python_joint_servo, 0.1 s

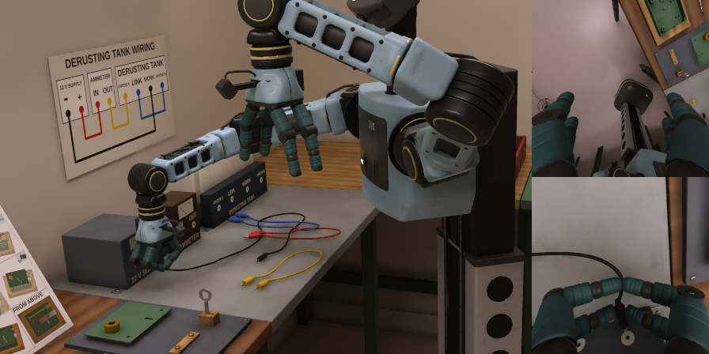R joints 79 25 -89 64 82 -82 -6, 579 -158 36, 0 0 -100, 71 71 0, 0, tips 19 -5 108, 19 8 108, -19 12 108, -19 -12 109. L joints 169 64 -134 99 -56 116 -35, 362 360 408, 0 0 -100, 43 -90 0, 112, tips 19 66 131, 19 -66 131, -19 -66 131, -19 66 131. Torso joints 682. Base. Camera 506 1359 664, -12 -96 -27, -99 14 -7
right.servo_j([1.377, 0.440, -1.549, 1.116, 1.438, -1.436, -0.103])
right.gripper.move(0.000)
right.move_thumb(0.019, -0.005, 0.108)
right.move_index(0.019, 0.008, 0.108)
right.move_middle(-0.019, 0.012, 0.108)
right.move_ring(-0.019, -0.012, 0.109)
left.servo_j([2.952, 1.112, -2.337, 1.724, -0.977, 2.017, -0.606])
left.gripper.move(0.112)
left.move_thumb(0.019, 0.066, 0.131)
left.move_index(0.019, -0.066, 0.131)
left.move_middle(-0.019, -0.066, 0.131)
left.move_ring(-0.019, 0.066, 0.131)
torso.move(0.682)
base.move(0.000, 0.000, 0.000)

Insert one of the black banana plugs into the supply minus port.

right.servo_j([1.379, 0.425, -1.547, 1.073, 1.436, -1.436, -0.127])
right.move_thumb(0.019, 0.000, 0.105)
right.move_index(0.019, 0.002, 0.104)
right.move_middle(-0.019, 0.005, 0.104)
right.move_ring(-0.019, -0.005, 0.104)
